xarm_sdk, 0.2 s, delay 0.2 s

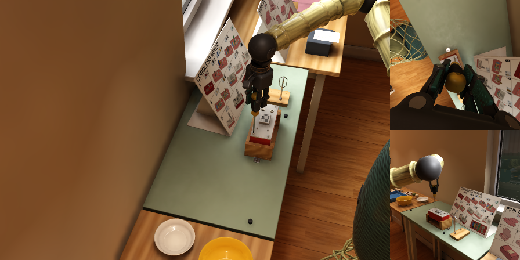R 606 -218 278, 1 1 -100, 86 -51 0, 31. Base. Camera 286 888 1393, 31 -60 -74, -91 -42 -4
arm.set_servo_cartesian([606.4, -218.2, 277.6, 179.9, -0.8, 59.3])
arm.set_gripper_position(235)
base.move(0.0, 0.0, 0.0)

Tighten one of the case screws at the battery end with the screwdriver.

arm.set_servo_cartesian([605.6, -217.2, 273.3, 179.9, -0.6, 10.3])
arm.set_gripper_position(163)
